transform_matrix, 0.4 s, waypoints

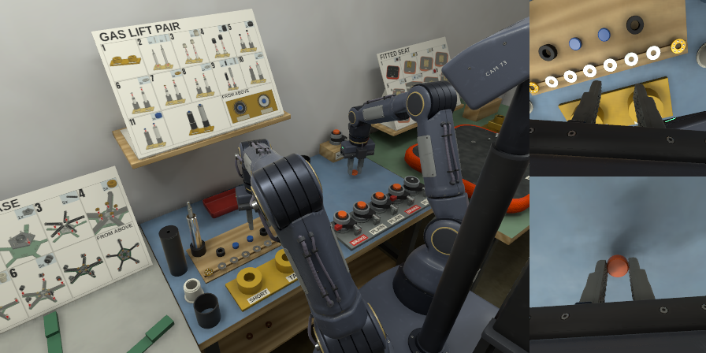R 486 -369 797, 0 0 -100, -50 -87 0, 25. L 431 126 873, 0 0 -100, -48 -88 0, 38. Base. Camera -136 539 1507, 65 -51 -56, -63 -77 -4
right matrix: 0.868 -0.497 0.002 0.486 -0.497 -0.868 -0.002 -0.369 0.003 0.001 -1.000 0.797; gripper: 0.025
left matrix: 0.879 -0.477 0.001 0.431 -0.477 -0.879 0.002 0.126 0.000 -0.003 -1.000 0.873; gripper: 0.038
base: 0.000 0.000 0.000

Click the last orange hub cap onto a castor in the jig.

right matrix: 0.867 -0.497 0.002 0.352 -0.497 -0.867 -0.002 -0.420 0.003 0.000 -1.000 0.846; gripper: 0.016
left matrix: 0.879 -0.477 0.001 0.430 -0.477 -0.879 0.002 0.126 0.000 -0.002 -1.000 0.873
